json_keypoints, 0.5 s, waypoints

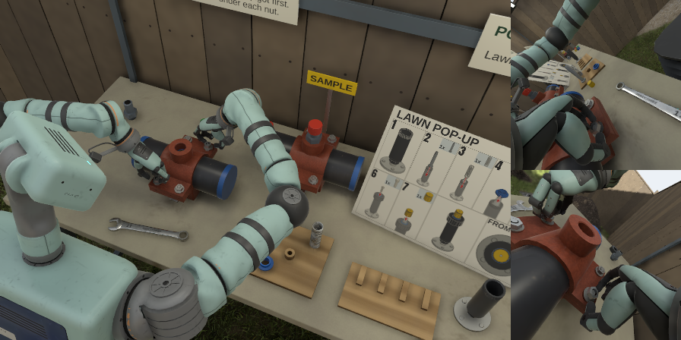R 601 -43 82, -1 0 -100, 8 100 0, 12, tips 15 23 90, 15 59 92, 6 36 62. L 435 35 82, 0 0 -100, -9 100 0, 12, tips 13 -24 90, 14 -59 93, 6 -37 62. Base. Camera -134 -499 1018, 58 26 -77, 40 -92 -1
{"right": {"points": [602.2, -43.2, 201.7, 600.0, -59.2, 81.7, 602.6, -27.7, 81.7], "thumb": [14.9, 23.4, 90.3], "index": [14.6, 59.1, 92.5], "middle": [5.7, 36.3, 62.1]}, "left": {"points": [434.9, 35.8, 202.2, 433.6, 51.2, 82.1, 436.3, 19.7, 82.2], "thumb": [13.4, -23.7, 90.4], "index": [13.9, -59.1, 92.7], "middle": [5.7, -36.7, 62.0]}, "base": [0.0, 0.0, 0.000]}

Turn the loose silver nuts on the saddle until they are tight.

{"right": {"points": [585.4, -34.1, 201.9, 583.5, -49.4, 81.9, 586.0, -19.4, 81.8], "thumb": [15.3, 23.6, 89.9], "index": [14.8, 55.4, 91.5], "middle": [5.7, 36.3, 62.2]}, "left": {"points": [451.6, 28.4, 202.2, 450.2, 43.5, 82.1, 452.8, 12.9, 82.2], "thumb": [15.1, -23.2, 90.4], "index": [14.4, -55.6, 91.6], "middle": [5.7, -36.7, 62.2]}, "base": [0.1, 0.2, 0.000]}
